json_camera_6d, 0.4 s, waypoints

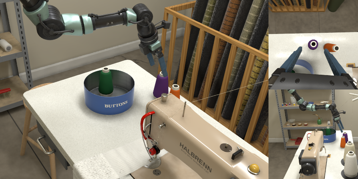R 92 -83 1214, 27 68 68, 50 51 -70, 80. Camera 758, 5 -82 -56
{"arm": {"position": [0.092, -0.083, 1.214], "rotation": [0.825, -0.529, 0.197, 0.495, 0.510, -0.703], "gripper": 0.080}}

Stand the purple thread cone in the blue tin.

{"arm": {"position": [0.106, -0.050, 1.247], "rotation": [0.824, -0.532, 0.194, 0.496, 0.511, -0.702], "gripper": 0.080}}
